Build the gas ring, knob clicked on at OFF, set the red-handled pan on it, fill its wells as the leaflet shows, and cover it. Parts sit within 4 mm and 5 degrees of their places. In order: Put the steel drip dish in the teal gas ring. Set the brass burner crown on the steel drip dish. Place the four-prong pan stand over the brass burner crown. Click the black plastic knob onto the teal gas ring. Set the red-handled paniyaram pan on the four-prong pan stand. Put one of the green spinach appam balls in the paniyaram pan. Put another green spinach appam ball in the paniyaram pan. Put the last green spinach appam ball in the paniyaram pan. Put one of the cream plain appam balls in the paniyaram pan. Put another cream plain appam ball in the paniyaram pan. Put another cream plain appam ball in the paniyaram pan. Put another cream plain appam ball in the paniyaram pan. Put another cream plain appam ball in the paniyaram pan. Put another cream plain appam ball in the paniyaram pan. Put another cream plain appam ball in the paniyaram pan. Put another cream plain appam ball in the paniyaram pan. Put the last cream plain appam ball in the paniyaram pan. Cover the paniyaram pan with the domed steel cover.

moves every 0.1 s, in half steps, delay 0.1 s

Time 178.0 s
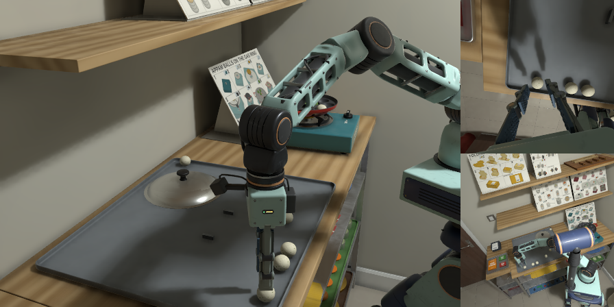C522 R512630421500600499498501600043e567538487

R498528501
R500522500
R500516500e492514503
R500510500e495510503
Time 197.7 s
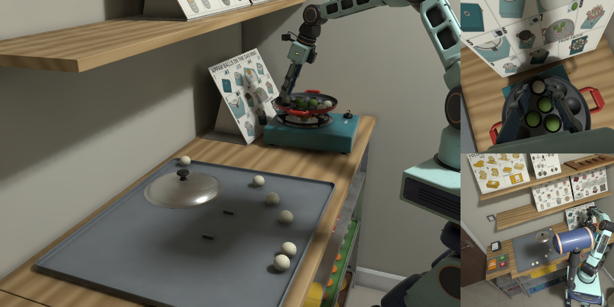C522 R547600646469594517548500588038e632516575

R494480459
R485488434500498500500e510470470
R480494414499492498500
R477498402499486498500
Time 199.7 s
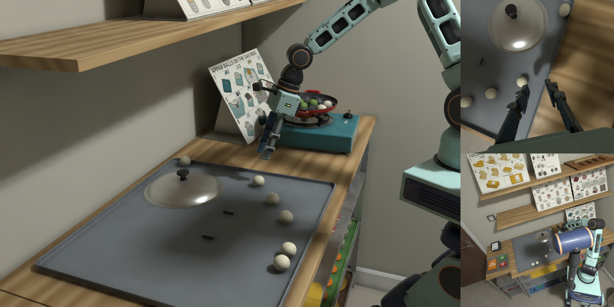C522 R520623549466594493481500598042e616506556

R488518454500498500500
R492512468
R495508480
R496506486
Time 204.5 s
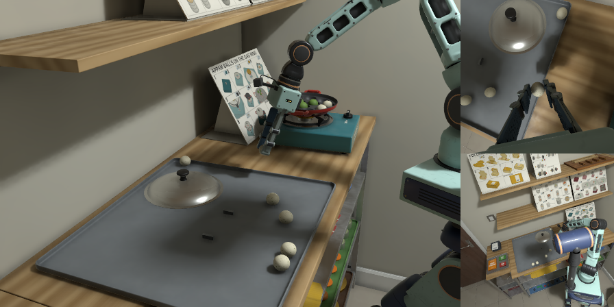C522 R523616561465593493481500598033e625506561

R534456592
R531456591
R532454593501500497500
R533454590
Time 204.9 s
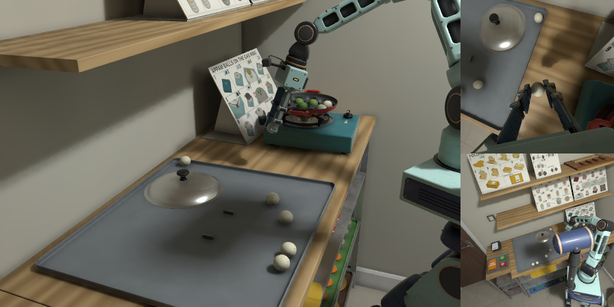C522 R530606582465593493480500598033e634508566

R531454591500500500500
R530460597
R529468600e514528534
R526480602e508536540
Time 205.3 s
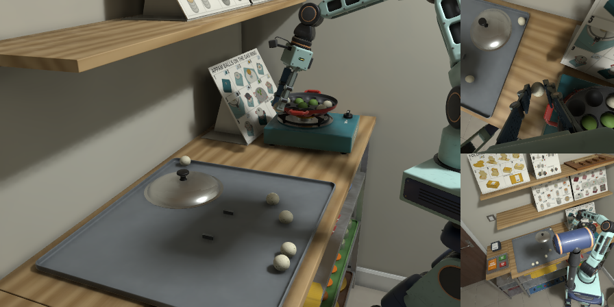C522 R536597603465594493480500598033e638512572

R527492604
R523504601
R518512590
R513518570502500499500
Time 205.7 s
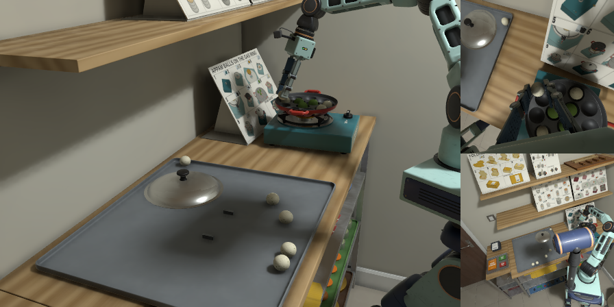C522 R542596625466594492480501598033e637522580

R509520549
R505526523
R501532506
R500530500
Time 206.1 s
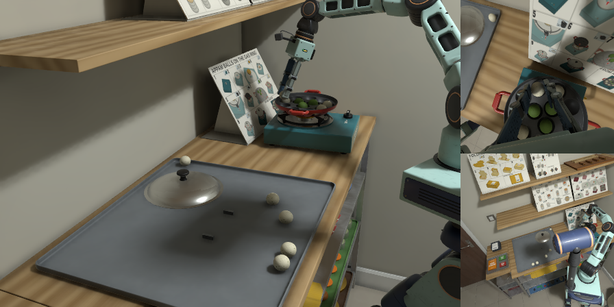C522 R543601634466594493480500598033e635527584

R500522500
R500514500
R500510500500500500505
hold
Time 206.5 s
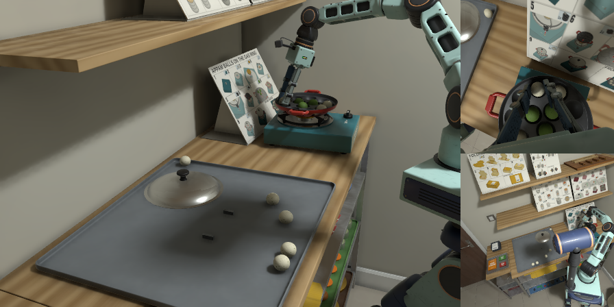C522 R543606634466594493480500598033e636528584

hold
hold
hold
hold
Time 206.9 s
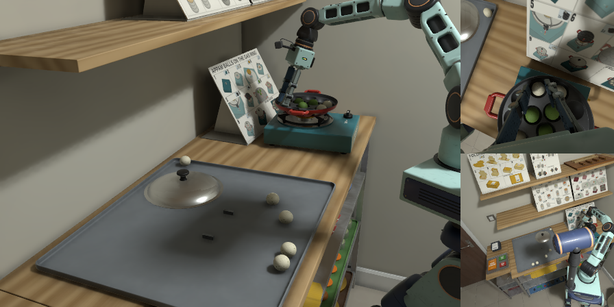C522 R543606634466594493480500598038e636528584

hold
hold
hold
R503482501
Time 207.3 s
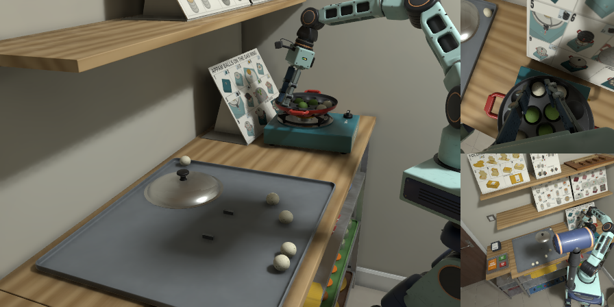C522 R543606634466594493480500598038e636528584

R504466500
R507460496
R505466485500498500504
R501476460500496500500
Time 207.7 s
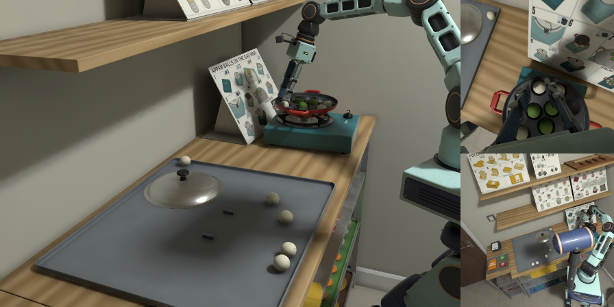C522 R544599633466594493480500598038e637524582

R495486430500494500500e520466476
R490496408501492497500e519462470
R488502397501490497500
R487504392501490497500
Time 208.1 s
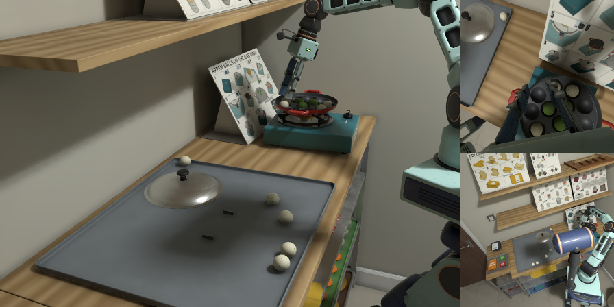C522 R543597617467594492475499597042e640516575

R489504391499488498500
R488506394498488497500
R487508395500486496500
R486510394500486496500
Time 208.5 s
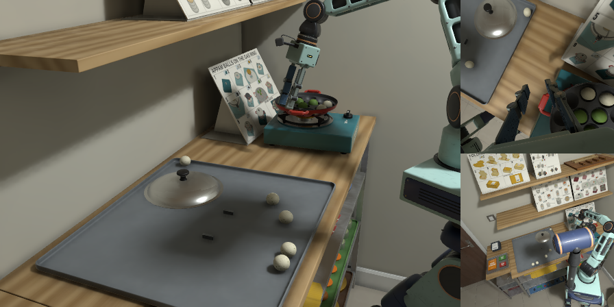C522 R541598594470595490467500594042e640508567

R487510392500486496500
R487510392500484496500
R487512395502484496500e482484476
R487516395502486496500
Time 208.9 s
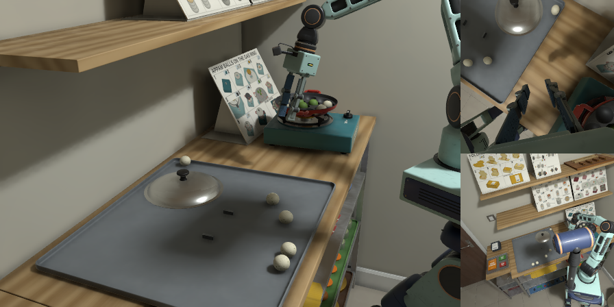C522 R538600570474596488457500590042e637503560

R487518395501486494500
R486522398500484496500
R487526400501486497500
R489532403502486496500
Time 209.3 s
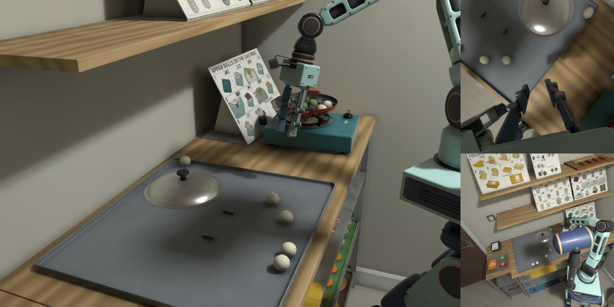C522 R535605547479597487447500585042e630501554

R487538400502486496500
R488540401501488497500
R490540400501490497500
R489536403502490496500
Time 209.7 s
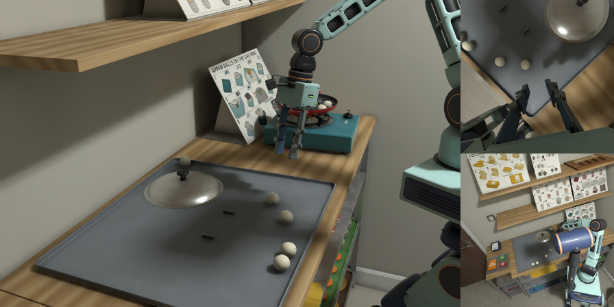C522 R533613525483598487439500579042e619501550

R488536401503490498500
R489536406502492499500
R491534409
R491526425500498500500
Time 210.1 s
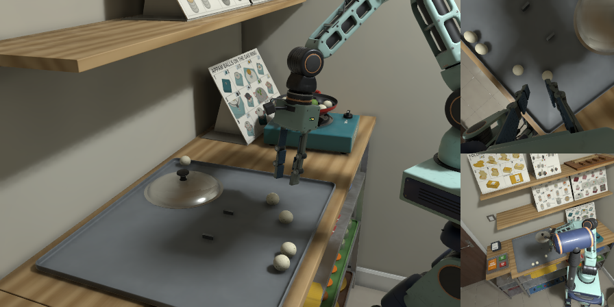C522 R531621504486598487434500575042e606503543

R494518445
R495514461500500500500
R497510476
R499508484
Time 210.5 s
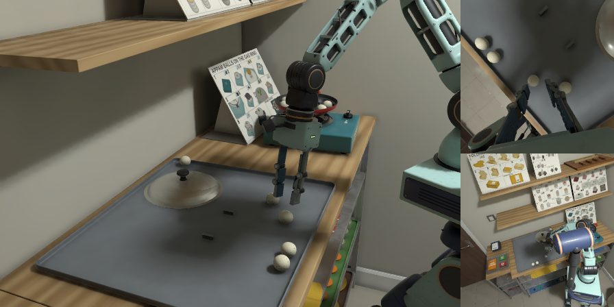C522 R530625492486598488434500575042e600504538

R500506488
R499504491
R499502494
hold
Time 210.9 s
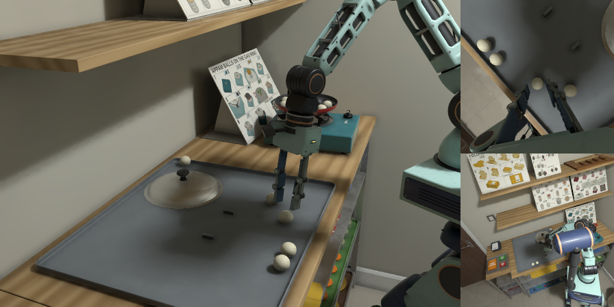C522 R530627490486598488434500575042e599505537

hold
hold
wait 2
R499516498
R496532498501500497500
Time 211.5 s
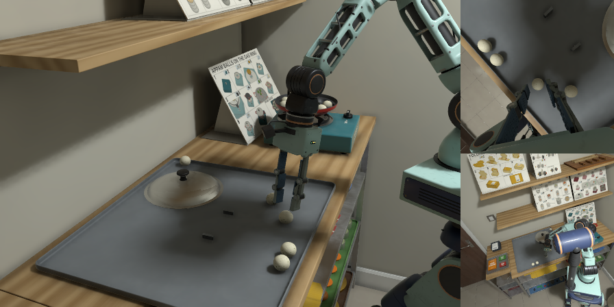C522 R530627490486598488434500575042e598505537

R496538498
R497530499500500500500
R500520500
R500514500e492510505
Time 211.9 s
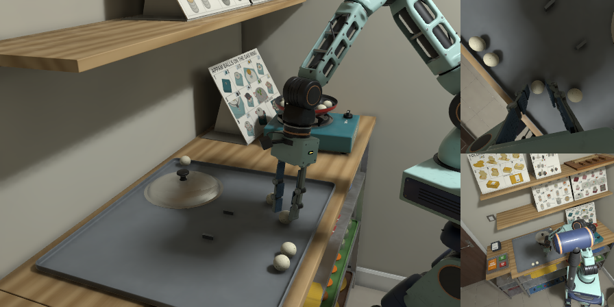C522 R529634489487598488434501575042e593508537

R499510498
R500506500
R500502500
hold
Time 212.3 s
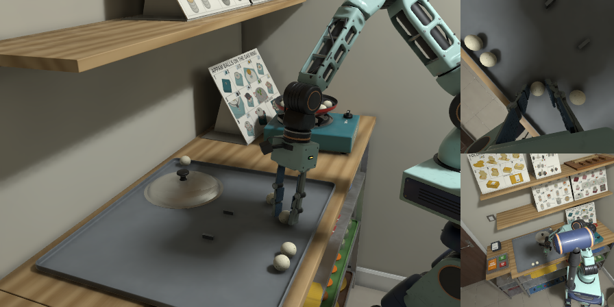C522 R529636489487598488434501575042e592510538

R500500500500500500493
hold
hold
hold
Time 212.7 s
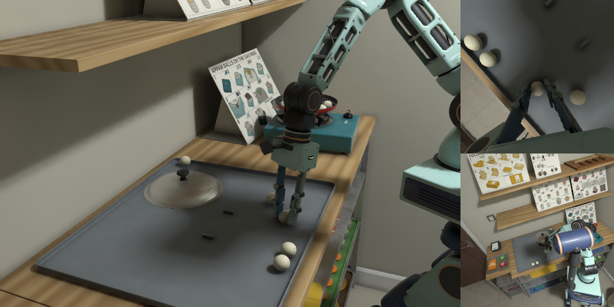C522 R529636489487598488434501575035e592510537

R500500500500500500497
hold
hold
hold
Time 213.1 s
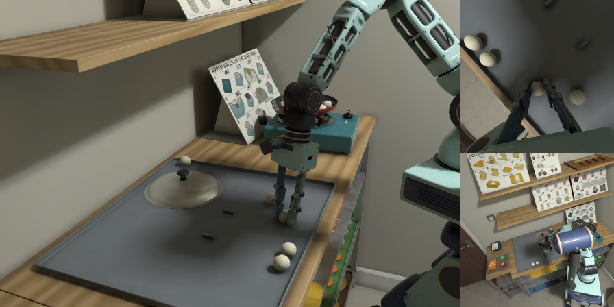C522 R529636489487598488434501575033e592510537

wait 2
R500496500
R500484500
R500472500
R500464500
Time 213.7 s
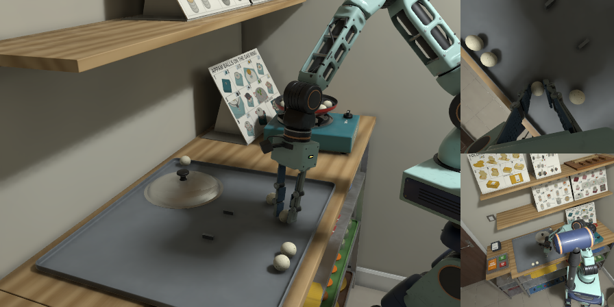C522 R529634489487598488434501575033e594508538

R499462498
R500468500
R500478500
R500490500
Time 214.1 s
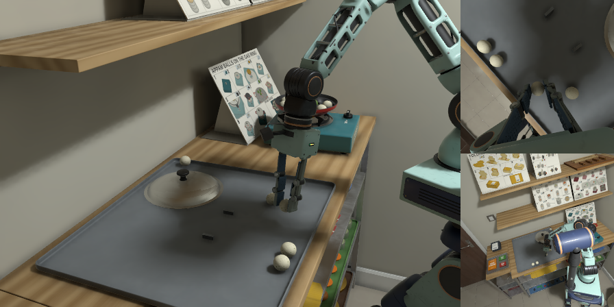C522 R529626489487598488434500575033e598506538

hold
R500500500
hold
R500498504
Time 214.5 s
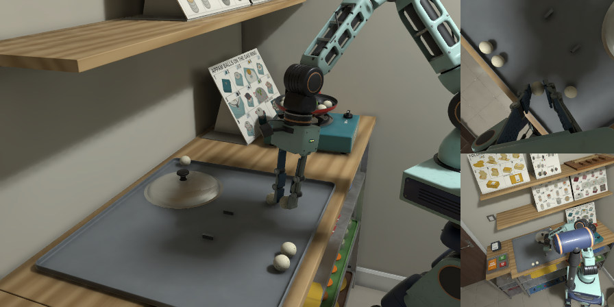C522 R529625489487598488434501575033e598505538

R503492524
R508482547
R514472571500498500500
R516466591
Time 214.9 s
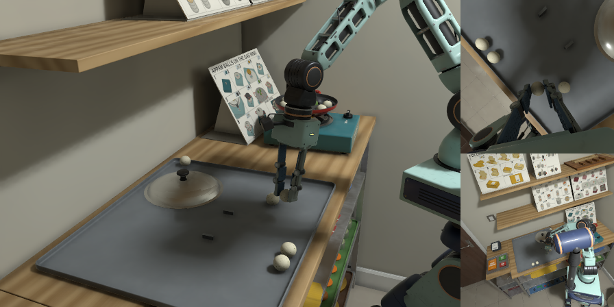C522 R530622499487598488433500574033e604503542

R518466597499498498500
R518466597499496498500e556496541
R517464600500496500500e555498539
R517464600500496500500
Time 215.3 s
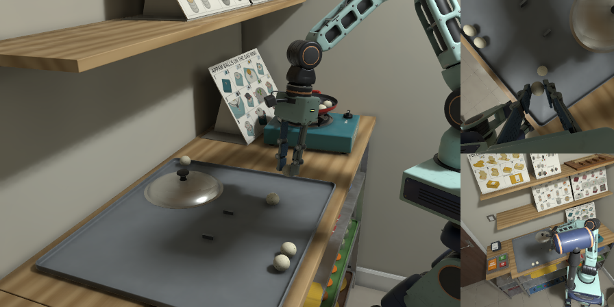C522 R534614520487598487432500573033e617502550

R517466595502496499500
R518464597502496499500
R518462597500494500500
R518464597499494498500
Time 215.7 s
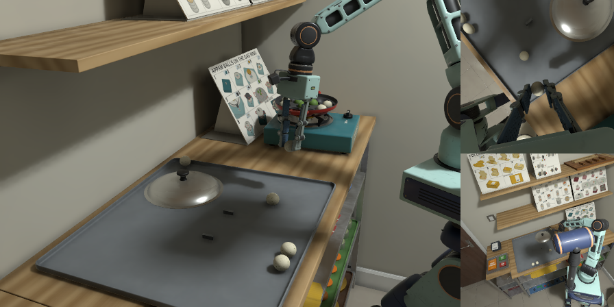C522 R538606542487598487429500570033e628502556

R517464600502496499500
R516468598502496499500
R517472600500494500500e524520535
R517478603500494500500e519526538
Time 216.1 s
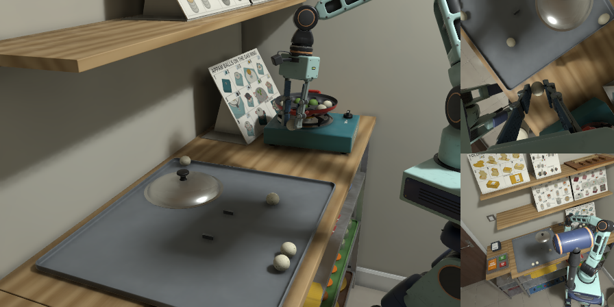C522 R541599564487598486426500567033e634505562

R517482603502496499500e512526535
R514486602502496499500
R513490605502496499500
R515494604500496500500
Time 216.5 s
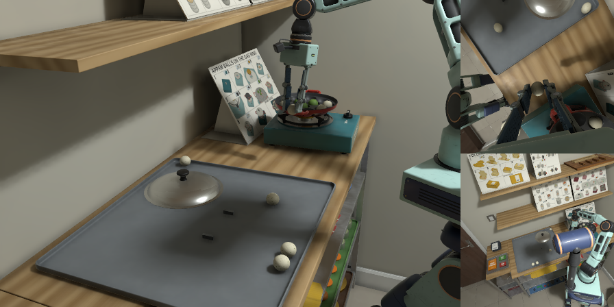C522 R544595587488598486424500565033e635511570

R515496604501496502500
R514498606
R513504600502498499500
R510508592502498499500
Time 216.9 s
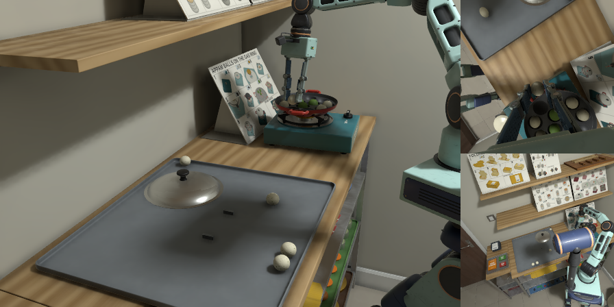C522 R547595610488598486422500563033e633520578

R509516575
R507524552
R503532524
R500538507
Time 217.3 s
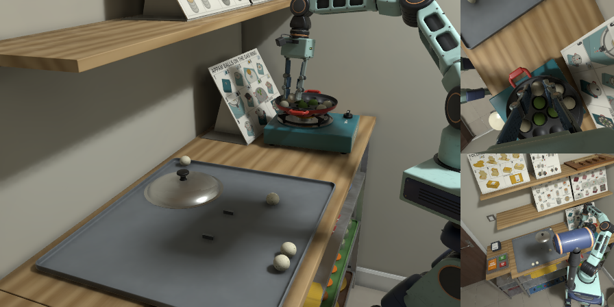C522 R549600622489598486422500563033e631527583

R500532500e506512510
R500522500
R500514500
R500508500500500500506
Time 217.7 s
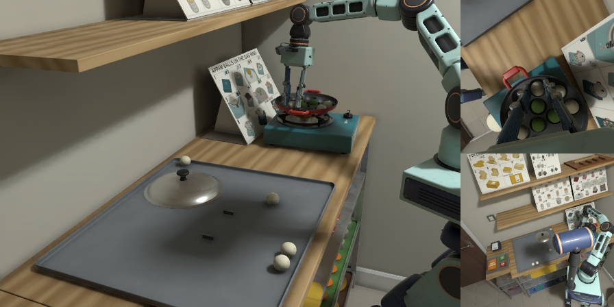C522 R549606622488598486422500563033e631529585

hold
R500502500
hold
hold
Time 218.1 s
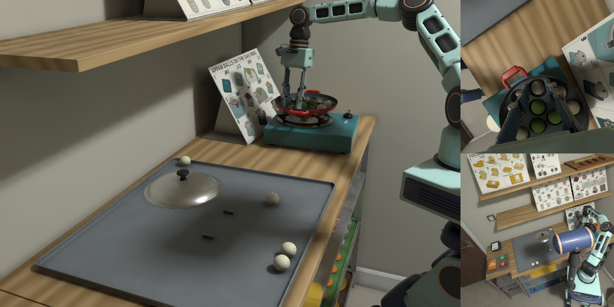C522 R549606622488598486422500563039e631529585

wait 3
R500480500
R501464502
R501460497
R499468487500500500504
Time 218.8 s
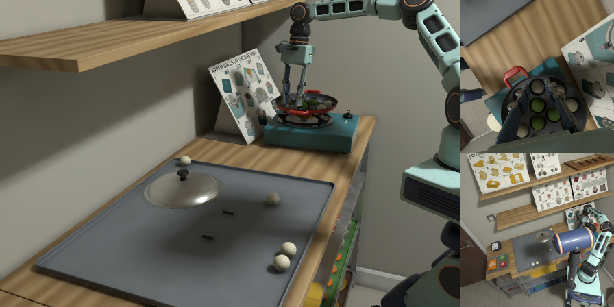C522 R549601622488598486422500563039e631527583

R490478461500502500500
R483486435502504499500
R477492413502506499500
R473494399501508497500
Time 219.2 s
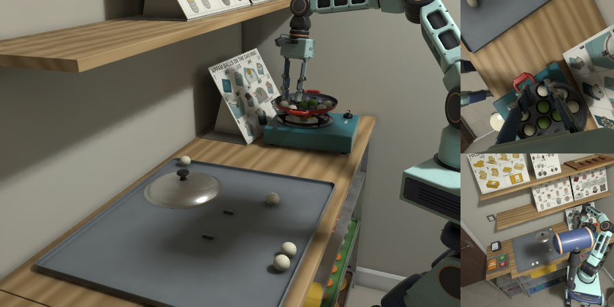C522 R546597612488599487423499564039e632520578

R471500393501510497500e495462465
R471506393501510497500e492466465
R472514395502510496500e485470465
R473522396502510496500
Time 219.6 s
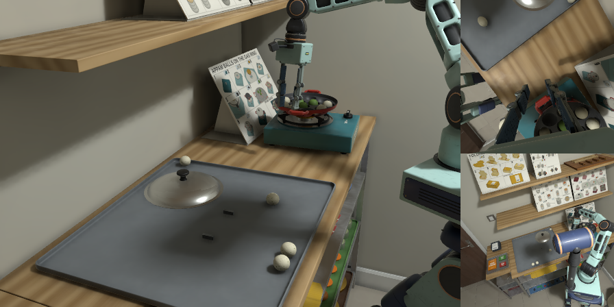C522 R540598588490599489428500570043e630512570

R474530401502510496500
R476536400502512496500
R476540400502512496500
R475542403504512495500
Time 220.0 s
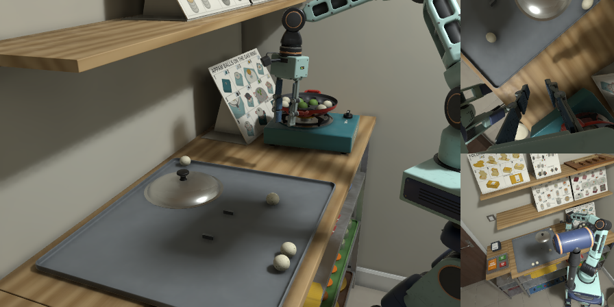C522 R535605566492599493435500576043e623507562

R477544406504512495500
R475544403502510496500
R475540403502510496500
R476538400502510496500e442510475
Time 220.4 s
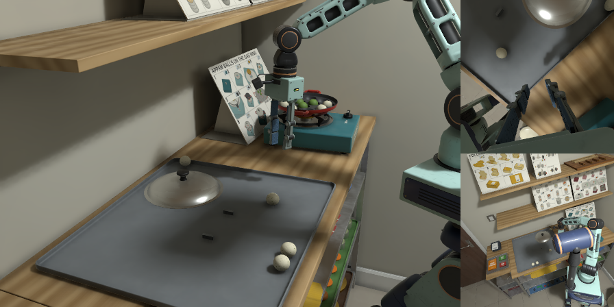C522 R530614545496600496441501581043e611507556

R476538400503508498500
R476536409503506498500
R478532419502506496500
R482524436
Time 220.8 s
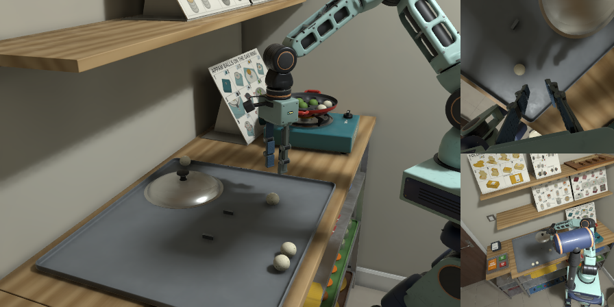C522 R525622523498600499446500584043e598511549

R488516454500502500500
R493510469
R495508480
R496506486500500500500
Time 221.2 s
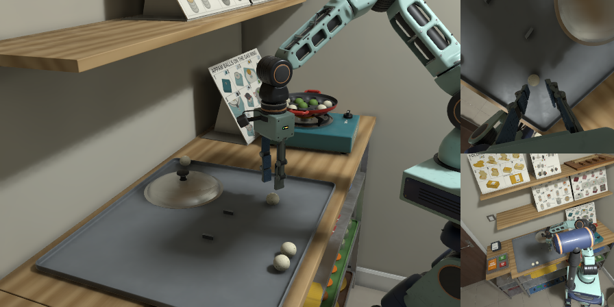C522 R523626514499600499447500585043e593512545

R497504492
R499504494
hold
hold
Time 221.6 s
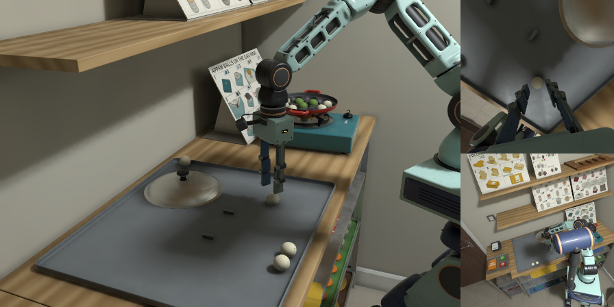C522 R522627512499600499447500585043e592513545

hold
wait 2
R500516500
R500532500
R500536500500502500500
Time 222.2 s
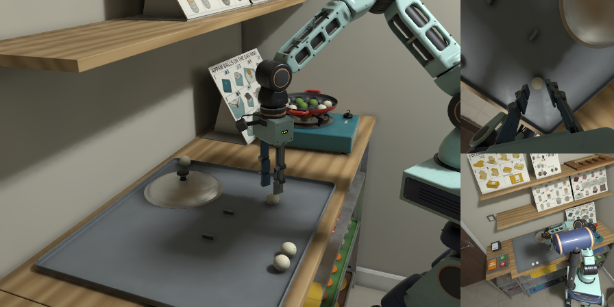C522 R523629512500600499447500585043e591514545

R500528500
R501520502
R500516500
R500510500
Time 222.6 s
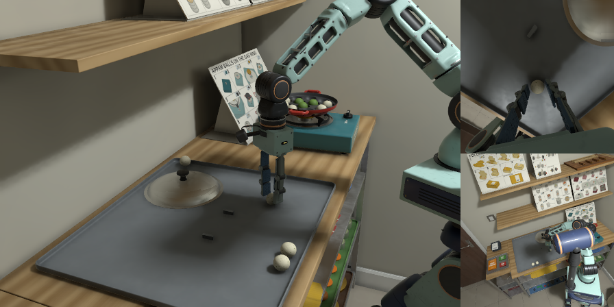C522 R523635512499600499448500586043e589516545

R500506500
R500504500
hold
hold
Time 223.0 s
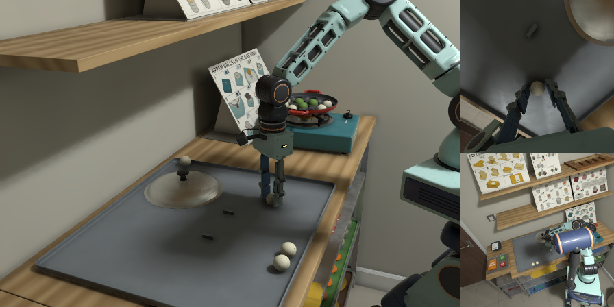C522 R522636512499600499448500585043e588516545

R500500500500500500493
hold
hold
hold
